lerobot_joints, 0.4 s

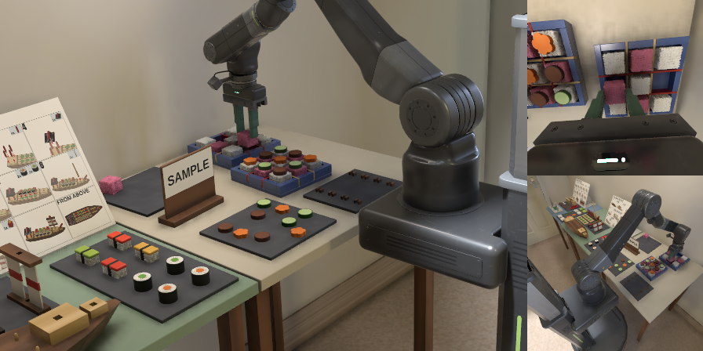R joints 5 61 59 0 60 -92, 691 -122 73, 0 0 -100, 100 -6 0, 37. Torso joints 491. Base. Camera -763 1358 800, 64 -67 -38, -74 -67 -6
{"j1.pos": 5.2, "j2.pos": 61.2, "j3.pos": 59.1, "j4.pos": 0.2, "j5.pos": 59.7, "j6.pos": -91.6, "grip.pos": 34, "t1.pos": 491.0, "forward.pos": 0.0, "left.pos": 0.0, "turn_left.pos": 0.0}

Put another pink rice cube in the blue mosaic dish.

{"j1.pos": 5.1, "j2.pos": 63.2, "j3.pos": 59.7, "j4.pos": 0.2, "j5.pos": 57.1, "j6.pos": -91.6, "grip.pos": 31, "t1.pos": 491.1, "forward.pos": 0.0, "left.pos": 0.0, "turn_left.pos": 0.0}
